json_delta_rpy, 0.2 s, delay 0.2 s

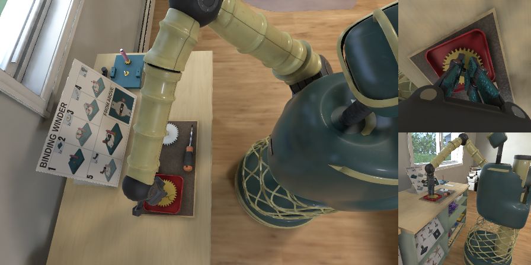R 614 173 808, 0 0 -100, 73 -68 0, 11. Base. Camera 395 270 1668, 8 -37 -93, -100 -2 -8

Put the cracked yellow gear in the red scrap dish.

{"arm": {"grip": 0.00}}
